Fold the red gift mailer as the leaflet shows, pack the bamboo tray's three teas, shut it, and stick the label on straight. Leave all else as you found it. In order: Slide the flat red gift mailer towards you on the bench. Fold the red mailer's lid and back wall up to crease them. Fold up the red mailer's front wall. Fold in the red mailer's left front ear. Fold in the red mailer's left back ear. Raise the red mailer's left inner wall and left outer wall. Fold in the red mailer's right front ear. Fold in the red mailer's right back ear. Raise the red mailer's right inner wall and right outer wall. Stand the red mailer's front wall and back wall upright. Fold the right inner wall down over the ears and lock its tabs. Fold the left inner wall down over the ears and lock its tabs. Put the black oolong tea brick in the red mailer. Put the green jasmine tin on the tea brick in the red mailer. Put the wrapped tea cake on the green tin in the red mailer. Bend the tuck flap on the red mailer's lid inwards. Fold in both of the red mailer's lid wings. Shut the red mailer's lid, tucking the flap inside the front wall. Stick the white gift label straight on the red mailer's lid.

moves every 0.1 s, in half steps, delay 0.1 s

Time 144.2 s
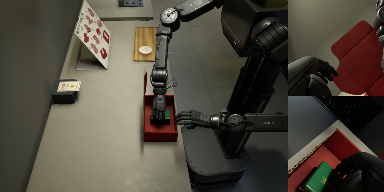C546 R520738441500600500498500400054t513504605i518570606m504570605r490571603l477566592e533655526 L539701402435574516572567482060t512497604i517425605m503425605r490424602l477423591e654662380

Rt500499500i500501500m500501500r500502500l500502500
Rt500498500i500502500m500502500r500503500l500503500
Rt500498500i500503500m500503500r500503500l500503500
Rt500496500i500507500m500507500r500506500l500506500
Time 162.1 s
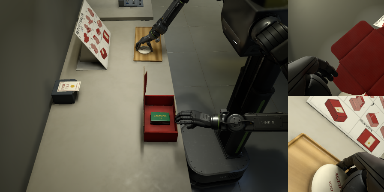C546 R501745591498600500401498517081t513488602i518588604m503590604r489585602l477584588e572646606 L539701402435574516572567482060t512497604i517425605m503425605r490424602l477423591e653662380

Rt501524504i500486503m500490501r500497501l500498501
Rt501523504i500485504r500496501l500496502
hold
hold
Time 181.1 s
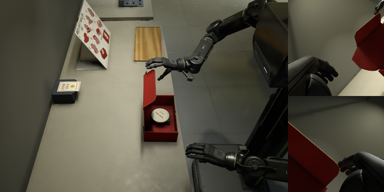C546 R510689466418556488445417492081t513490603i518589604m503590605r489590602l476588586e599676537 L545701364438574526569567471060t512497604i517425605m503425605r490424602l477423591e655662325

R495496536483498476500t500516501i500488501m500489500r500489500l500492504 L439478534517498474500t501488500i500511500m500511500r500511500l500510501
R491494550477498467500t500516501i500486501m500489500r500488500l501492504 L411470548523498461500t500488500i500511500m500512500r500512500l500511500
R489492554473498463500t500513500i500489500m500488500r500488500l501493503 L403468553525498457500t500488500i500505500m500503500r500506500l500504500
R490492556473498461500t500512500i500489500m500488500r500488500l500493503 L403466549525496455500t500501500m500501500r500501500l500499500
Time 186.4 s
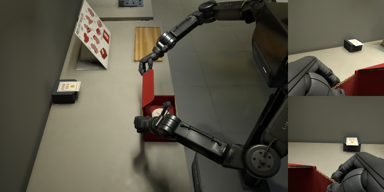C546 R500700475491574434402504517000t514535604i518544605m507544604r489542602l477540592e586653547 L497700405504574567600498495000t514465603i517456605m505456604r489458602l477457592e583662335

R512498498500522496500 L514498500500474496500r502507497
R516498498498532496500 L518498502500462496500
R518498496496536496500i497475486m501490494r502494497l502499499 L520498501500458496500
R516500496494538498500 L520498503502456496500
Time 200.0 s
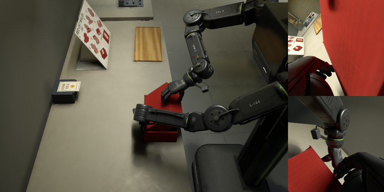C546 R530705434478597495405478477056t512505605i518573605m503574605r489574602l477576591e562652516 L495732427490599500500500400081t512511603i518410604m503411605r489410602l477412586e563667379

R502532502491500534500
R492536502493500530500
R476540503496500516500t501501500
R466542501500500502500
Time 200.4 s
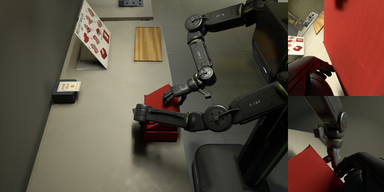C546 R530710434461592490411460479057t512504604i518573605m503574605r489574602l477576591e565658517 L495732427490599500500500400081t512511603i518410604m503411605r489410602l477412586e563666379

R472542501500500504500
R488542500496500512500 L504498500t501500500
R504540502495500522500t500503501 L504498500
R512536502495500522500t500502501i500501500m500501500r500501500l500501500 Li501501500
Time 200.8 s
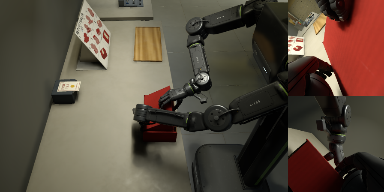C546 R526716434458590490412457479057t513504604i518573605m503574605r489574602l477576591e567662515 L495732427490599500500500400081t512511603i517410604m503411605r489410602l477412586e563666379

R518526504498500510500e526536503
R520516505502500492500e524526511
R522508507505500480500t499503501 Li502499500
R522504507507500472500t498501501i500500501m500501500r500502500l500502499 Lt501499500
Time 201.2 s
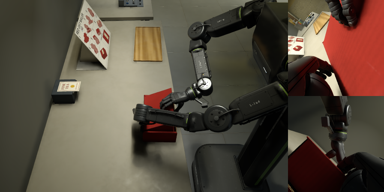C546 R528721435452587488416450480060t514503605i518576605m503575605r489575602l477576591e570667516 L495732427490599500501500400081t512511603i517412604m503411605r489410602l477412586e563667379

R522506505507500468500 Li502499500
R520510503507500464500t498498500i499500501m500501500r500504500l500504498 Lt500500501
R518516504509500462500t500496499
R516518502509500464500t500494499i499500500m500502499r500505500l499506498 Li499500500
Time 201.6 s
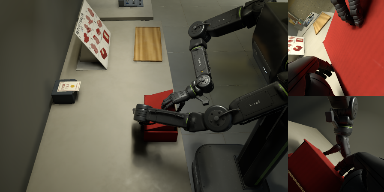C546 R531722436467594492409466478065t512503605i518581605m503580605r489577603l478575591e571667517 L495732427490599500500500400081t513510603i519411604m503411605r489410602l477412586e563667379

R512520502507500468500l499506498
R512520502505500474500t500496500i499500501m500501500r500504500l499506497
R510522502505500480500
R510524502
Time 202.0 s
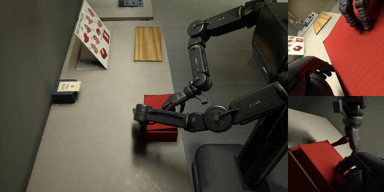C546 R533725436482598495404482477074t512498605i518584605m503585604r489582603l477581590e569665516 L495732427490599500500500400081t513510603i518410604m503411605r489410602l477412586e563667379

Rm500497501e496500494
R506512502i500497500m500496501 Le496494500
R504506500500500498500m500495501
Rm500494501
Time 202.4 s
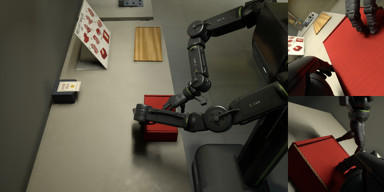C546 R535728436489599497403489477076t512496605i517583606m504587605r489583603l477581589e569665516 L495732427490599500500500400081t513510603i518410604m503411605r489410602l477412586e563667378

R502502500
Ri501499500m500493501
Rm500492501
Ri501500500m500491501
R504498500 L500492496t500496501i500503501m500503500r500502500l500502501
R506482502i500501500m499491501 L489466480t500490501i500508501m500509500r500508500l500506503
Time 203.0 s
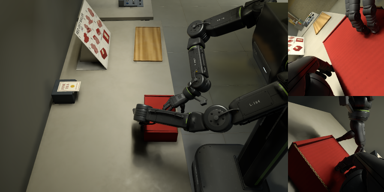C546 R535728436489599497403489477075t512496605i518582605m504586605r489583603l477581589e569665515 L495732427490599500500500400081t513510603i518410604m503411605r489410602l477412586e563666378

R508458506500498498500m499491501 L477436459500498500500t500487501i500511501m500512500r500512500l500508504
R510430512m500496501 L474414437500496500500t500490501i500512500m500512500r500511500
R509412526500500502500t501502500i500497500m501497500r501498500l500497501e491456536 L484410422500492498500i500511500m500512500r500511500l500506503
R502428560502508508500t501507500i500492500m501494499r501493500l500491503e506460558 L504428430498480496500t500498499i500512500m500512500r500512500l500509502
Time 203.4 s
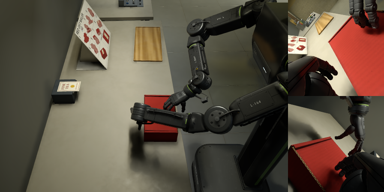C546 R536724437490599497403489477071t512496605i518583605m503577606r489583603l477581589e568663517 L492725423490599500501500400063t513498606i518422605m503423605r489422602l477419589e562663374

R491454598502514516500t500511500i500489500m500489499r500489500l500488502e524466577 L524450443496466494500t500498498i500512500m500512500r500512500l500513502
R483480626505520522500t500510500i500489500m500488500r500489500l499488500e542476589 L539470459494456492500t500493499i500507500m500505500r500510500l500513501
R480490639505524526500t500510500i500489500m500488500r500489500e555482593 L545476467492452492500t500490500i500505500m500505500r500505500l500504500
R480496643505526526500t500510500i500489500m500495500r500489500e560482588 L547480471492450492500t500489500i500503500r500503500l500503500
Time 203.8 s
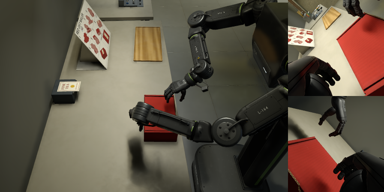C546 R534715449483599499403483482051t513506605i518571606m503567605r490573603l477567592e571658528 L494716412492600496516498401045t513493605i518436605m503436605r489436602l477433592e565662360

R478496643505526528500t500509500i500495500m500495500r500489500l500496500e564480584 L547480471494450492500t500496500i500504500l500502500
R478498643505524528500t500509500i500494500r500494499e566478578 L547480471494450492500t501483496i499511497m500507498
R480498643505524528500t500504499i500495499m500496499r500496499e566476570 L545480469494450492500t500497500i499500500m500501500
R480498643505524528500t501517495i499487497m500494498e566476564 L545480469494450490500t500488497i500504499m500503499
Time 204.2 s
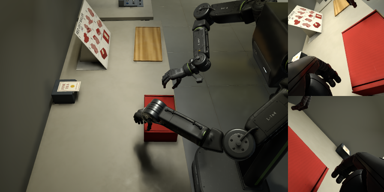C546 R530714472469595504405469495031t513517605i518562606m503559606r490560602l477561592e581654542 L501713407498600491541492409028t513482604i518442605m503440605r489439602l477436592e571662348

R478496643505526528500t500501500i500499500m500501500r500499500e564478556 L545480469494450490500t499505501i500495501m500497501
R478496643505526526500m500502501e559478548 L545480469492450490500
R478496643505526526500e555478543 L545480469494450492500t499503502i500500501m500501501r500503500l500501500
R478496643505526528500e549478535 L553482477498452496500t500497501i500504501m500504501r500506500l500504500
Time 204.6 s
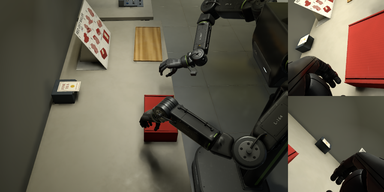C546 R527713492458590510410457505019t513525603i517555605m503557605r490559602l477561592e591651552 L507710403505599488561488422023t513477603i517442605m503441605r489439602l477437592e576662341

R478498643505524528500 L562486484502454500500m500505500
R478496643507524528500 L570488492504456504500t500495499i500503499m500502499r500504500l500506500
R478496641505524528500 L574492496506458504500t501484495i500509497m500505498
R478496641505526528500 L574492496506460506500t500496499i500504499m500502500
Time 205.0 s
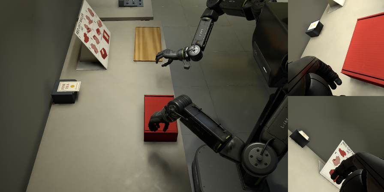C546 R522713517446582520419443517026t513520605i518558605m503558605r490559602l477561592e599647557 L517707399510599489581486443018t513476605i517445606m503444605r489445602l477441592e582662335

R476498641505526528500 L574492496508460506500t501491497i500506498m500503499
R476498641505526528500e508498504 L574492496508460506500t502487495i500507498m500504499e541504473
R476496641505526526500 L570492496508460506500t500507502i500496501m500499500
R476496641505526526500 L550492499m500498501
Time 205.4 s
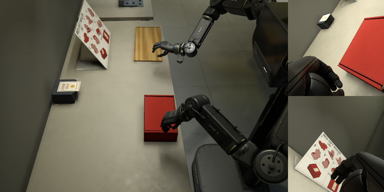C546 R517712540438573529432432526026t513520605i518558605m503558605r490559602l477561592e603647559 L528706399508600495592491462000t514464601i517453603m503448604r489445602l477444592e590663330

R478496635505524526500 L530496499502484502500i500494502
R485496598505518520500
hold
hold
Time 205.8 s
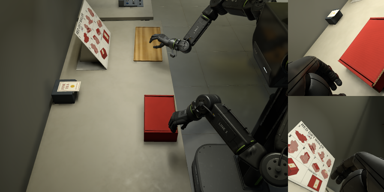C546 R513712562433563539445423532026t513520605i518558605m503558605r490559602l477561592e603648558 L535705399506600498596493473015t513474604i517447605m503447605r489445602l477444592e593663328

L502498498
hold
hold
hold
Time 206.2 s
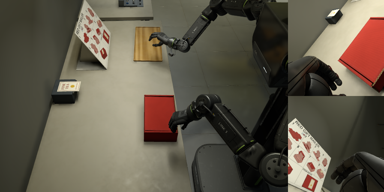C546 R513711564433562541448421532026t513520605i518558605m503558605r490559602l477561592e603648558 L535705399507600498596493473016t513475604i517446605m503447605r489445602l477444592e593663328

hold
R500500498
L500500498
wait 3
L502500500
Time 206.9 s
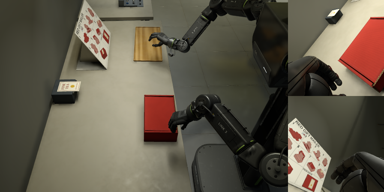C546 R513712564433562541448421532026t513520605i518558605m503558605r490559602l477561592e602649558 L534705399507600498596493473016t513475604i517446605m503447605r489445602l477444592e593663328

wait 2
B502499503
B506496513
B512492527
B519488541
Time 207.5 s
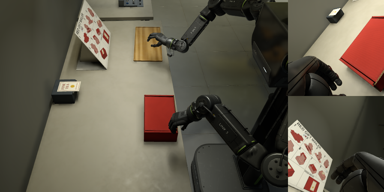C546 R508711562431561539447421531026t513520605i518558605m503558605r490559602l477561592e600649558 L534705397507600498597493476016t513475604i517446605m503447605r489445602l477444592e593663328

B526485553
B531483562
B534481570
B536480574
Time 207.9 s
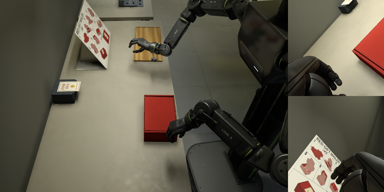C546 R478712545426562528442421522026t513520605i518558605m503558605r490559602l477561592e572649556 L530706387507600499599493492016t513475604i517446605m503447605r489445602l477444592e600663328

B537480576
B536481575
B534482571
B530483563
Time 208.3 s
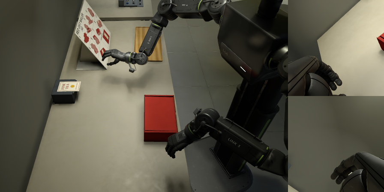C546 R443712513422562511439421509026t513520605i518558605m503558605r490559602l477561592e533649545 L529706371507600500599493514016t513475604i517446605m503447605r489445602l477444592e609663328

B525485553
B520488542
B514492529
B507496514
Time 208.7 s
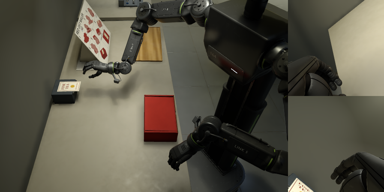C546 R424712489421562499438421500026t513520605i518558605m503558605r490559602l477561592e506649532 L529706360507600502596493528016t513475604i517446605m503447605r489445602l477444592e616663330

hold
hold
hold
hold
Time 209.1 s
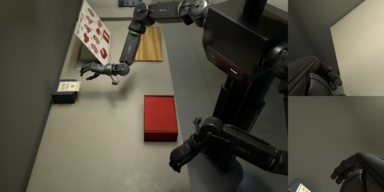C546 R423712486421562498438421499026t513520605i518558605m503558605r490559602l477561592e502649530 L530705359507600502595493529016t513475604i517446605m503447605r489445602l477444592e617663331

hold
hold
hold
hold
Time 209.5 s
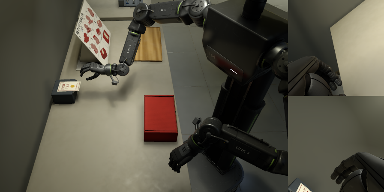C546 R422712486421562498438421499026t513520605i518558605m503558605r490559602l477561592e502649529 L530706359507600502595493529016t513475604i517446605m503447605r489445602l477444592e617663331

R502538502500500516500
R498578502501502528500e508596438
R478600501501502532500e518626409
R458594499499502526500e523626395
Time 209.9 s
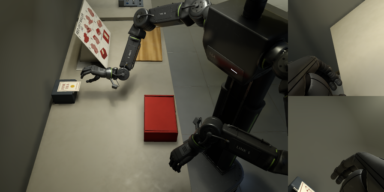C546 R422718486416555498445416499026t513520605i518558605m503558605r490559602l477561592e501654526 L530705359507600502595493529016t513475604i517446605m503447605r489445602l477444592e617663331

R448566501e517596399
R448540501e510564412
R462516503e502534440
Re499516466
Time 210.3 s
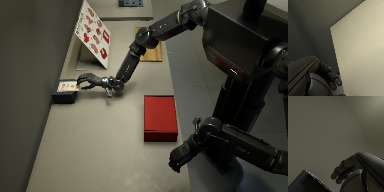C546 R414728486412547498453412500026t513520605i518558605m503558605r490559602l477561592e504670511 L530705359507600502595493529016t513475604i517446605m503447605r489445602l477444592e617663331

R492500502
R498498500502500500500t500504500i500497500m500497500r500498500l500497500
Rt500506500i500495500m500495500r500496500l500495500
R502498500t500506500i500495500m500495500r500496500l500495500
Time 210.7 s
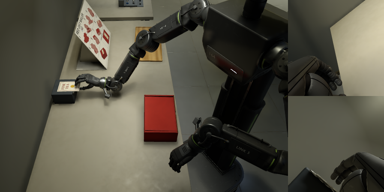C546 R411729486412547499453412499023t513522605i518557605m503557605r490558602l477559592e504672507 L530706359507600502595493529016t513475604i517446605m503447605r489445602l477444592e617663331

Rt500506500i500495500m500494500r500496500l500495500
Rt500505500i500495500m500494500r500496500l500495500
Rt500505500i500495500m500494500r500496500l500495500
Rt500505500i500494500m500494500r500496500l500495500
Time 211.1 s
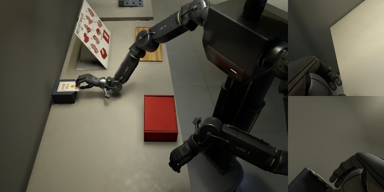C546 R411729486412547499453412499009t513529605i518551606m503550606r490553602l477552592e504672507 L530706359507600502595493529016t513475604i517446605m503447605r489445602l477444592e617663331

Rt500505500i500494500m500494500r500496500l500495500
Rt500506500i500494500m500495500r500496500l500495500
Rt500504499i500498499m500499499r500493500l500493500
Rt501510496i499496498m500498498r500492500
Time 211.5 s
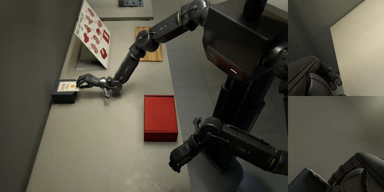C546 R411729486412547499453412499001t513532605i518545606m503545606r490548602l477547592e504672507 L530706359507600502595493529016t513475604i517446605m503447605r489445602l477444592e617663331

Rt502515493i499494496m500496497
R500498500t502515493i499494496m500495497
R502490500t501516494i500491496m500493498l500498500
R502478500r501496498
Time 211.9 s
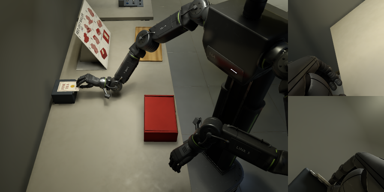C546 R411729486412547499453412499000t513534604i517544605m503545605r489543603l477542592e504672507 L530706359507600502595493529016t513475604i517446605m503447605r489445602l477444592e617663331

R502462502498500500500
R504446502
R516424502
R528404501m501495497r500499499
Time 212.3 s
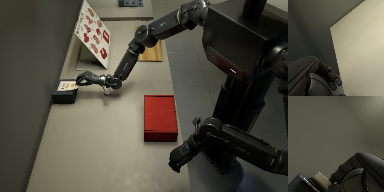C546 R411723486412547499453412499000t513535604i519544605m502543606r490541602l477540592e503669512 L530706359507600502595493529016t513475604i517446605m503447605r489445602l477444592e617663331

R542388501
R550386495
R561412462500492500500
R570448426500484502500
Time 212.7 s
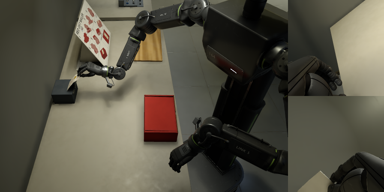C546 R416709486412547499453412500000t513536604i519544606m503543606r490540601l477540592e504657526 L530706359507600502595493529016t513475604i517446605m503447605r489445602l477444592e617663331

R575478396500480502500e512516506
R579494380500476502500e518542492
R579498376500476500500e526556487
R579498378500476500500e530562483
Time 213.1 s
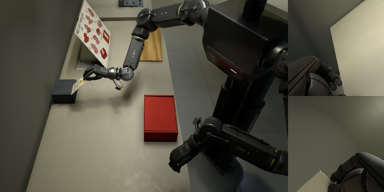C546 R429703470412547490453412494000t513536604i519544606m503543606r490540601l477540592e505656529 L530706359507600502595493529016t513475604i517446605m503447605r489445602l477444592e617664331

R579498380500476500500
R579498380500476502500
R579498378498476502500
R579498376498476502500e515554454
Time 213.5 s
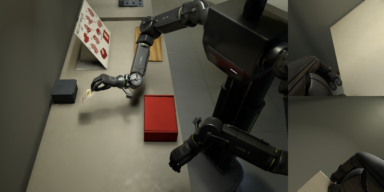C546 R441703451414547479454412488000t513536604i519544606m503543606r490540601l477540592e509665526 L530705359507600502595493529016t513475604i517446605m503447605r489445602l477444592e617663331

R577498376498476500500
R577498376500476500500
R579498378500476500500
R579498378500476500500
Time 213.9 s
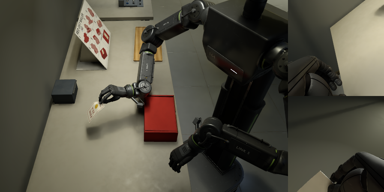C546 R451703433417547470456412484000t513536604i519544606m503543606r490540601l477540592e511673519 L530706359507600502595493529016t513475604i517446605m503447605r489445602l477444592e617663331

R579498378500476500500t501513495i498491496e504538430
R577500378500476500500e502534426
R577498378500476500500e504532422
R577498378500476500500e506530418
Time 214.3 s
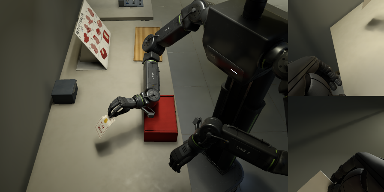C546 R465703411422547459459412478000t512535604i518544605m503543606r490540601l477540592e512680508 L530706359507600502595493529016t513475604i517446605m503447605r489445602l477444592e617663331

R577498378498476500500e510526416
R579498378500476500500e512524412
R577498378500476500500e514520410
R579498378500476500500e516516408
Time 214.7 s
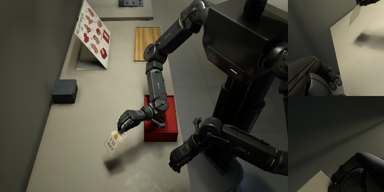C546 R475703393427547450461412473000t512535604i517544605m503543606r490540601l477540592e514684495 L530706359507600502595493529016t513475604i517446605m503447605r489445602l477444592e617663331

R577498378500476500500e517512405
R575498384500478500500e520508407
R554498417500484500500
hold
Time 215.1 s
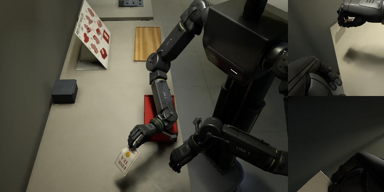C546 R488703373433547442465412469000t512535604i517544605m503543606r490540601l477540592e516687480 L530706359507600502595493529016t513475604i517446605m503447605r489445602l477444592e617663331

hold
hold
Rm501494496
R500498502
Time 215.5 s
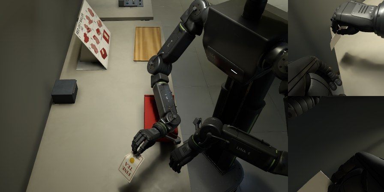C546 R492703367436547439466412467000t512535604i517544605m503543606r490540601l477540592e518687476 L530706359507600502595493529016t513475604i517446605m503447605r489445602l477444592e617663331

hold
B497502494
B493505484
B487509472
